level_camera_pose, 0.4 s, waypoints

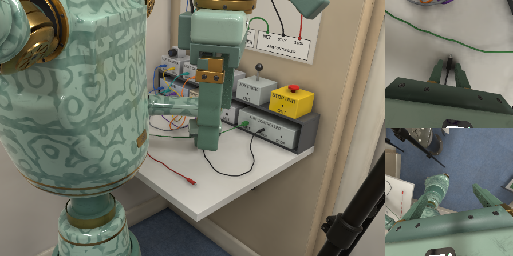R 35 160 374, 0 100 0, -21 0 -98, 110. L 56 596 1137, -7 87 49, 99 0 14, 29. Base. Camera 611, 2 43 90, 100 -4 0
R509540343500600500479500402110 L514649534493587549599500514029 B500500500

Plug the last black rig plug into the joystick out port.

L514649534493587549599500514000
